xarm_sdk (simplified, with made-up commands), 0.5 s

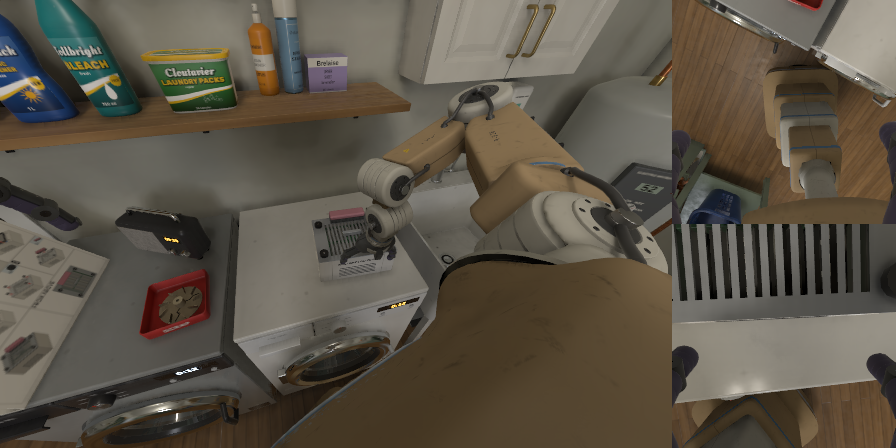R 283 -393 138, 24 -17 -95, -63 -78 -2, 118, tips 0 -68 146, 0 66 147. L 399 96 485, 0 0 -100, 0 -100 0, 126, tips 0 75 146, 0 -74 147. Base. Head -45 44. Camera 74 -60 646, 51 -51 -70, -71 -71 0
right.set_servo_cartesian([282.5, -393.1, 138.1, -179.0, -17.3, -39.1])
right.set_gripper_position(793)
right.move_thumb(0.0, -67.8, 146.1)
right.move_index(0.0, 66.4, 146.8)
left.set_servo_cartesian([399.0, 95.8, 485.1, -179.9, 0.2, 0.0])
left.set_gripper_position(850)
left.move_thumb(0.0, 74.6, 146.0)
left.move_index(0.0, -74.1, 146.5)
base.move(0.0, 0.0, 0.0)
head.move(-44.9, 44.0)

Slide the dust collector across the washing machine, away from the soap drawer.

right.set_servo_cartesian([281.6, -378.6, 112.7, -180.2, -18.0, -34.2])
right.set_gripper_position(791)
right.move_thumb(0.0, -68.4, 145.7)
right.move_index(0.0, 66.4, 146.1)
left.set_servo_cartesian([398.1, 94.9, 485.8, -179.8, 0.1, 0.0])
